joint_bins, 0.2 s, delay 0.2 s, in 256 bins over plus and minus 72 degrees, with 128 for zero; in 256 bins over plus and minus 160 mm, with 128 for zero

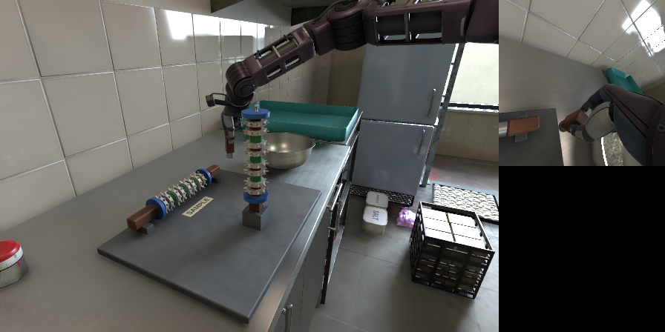R joints 93 31 -124 64 66 -60 98, 644 -280 123, 0 0 -100, 66 -75 0, 11, tips 13 23 104, 13 54 105, 6 38 53, -9 35 47, -18 35 43. Torso joints 814. Base. Camera 284 401 372, 37 -84 -40, -92 -40 -1

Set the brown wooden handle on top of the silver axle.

133 131 129 135 128 125 127 0 128 128 128 128 128 128 128 128 128 128 128 128 128 128 128 128 128 128 128
